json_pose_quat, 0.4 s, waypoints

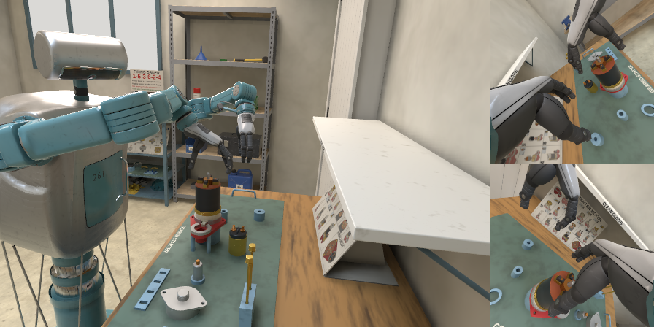R 463 44 1035, 3 0 -100, 100 -4 3, 96, tips 16 -12 123, 24 105 124, 6 107 126. L 545 171 1048, 1 0 -100, -34 94 0, 71, tips 16 -4 124, 24 -90 125, 7 -90 125. Base. Camera 689 -817 1327, -13 95 -30, 99 15 4
{"right": {"position": [0.463, 0.044, 1.035], "rotation": [0.010, 0.721, 0.693, 0.011], "gripper": 0.096, "thumb": [0.016, -0.012, 0.123], "index": [0.024, 0.105, 0.124], "middle": [0.006, 0.107, 0.126]}, "left": {"position": [0.545, 0.171, 1.048], "rotation": [0.003, -0.173, 0.985, -0.001], "gripper": 0.071, "thumb": [0.016, -0.004, 0.124], "index": [0.024, -0.090, 0.125], "middle": [0.007, -0.090, 0.125]}, "base": [0.000, 0.000, 0.000]}

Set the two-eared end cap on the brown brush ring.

{"right": {"position": [0.468, -0.010, 1.011], "rotation": [0.007, 0.688, 0.726, 0.010], "gripper": 0.070, "thumb": [0.015, 0.007, 0.124], "index": [0.024, 0.090, 0.126], "middle": [0.006, 0.091, 0.126]}, "left": {"position": [0.544, 0.171, 1.048], "thumb": [0.015, -0.004, 0.124], "index": [0.023, -0.089, 0.125], "middle": [0.007, -0.091, 0.125]}}
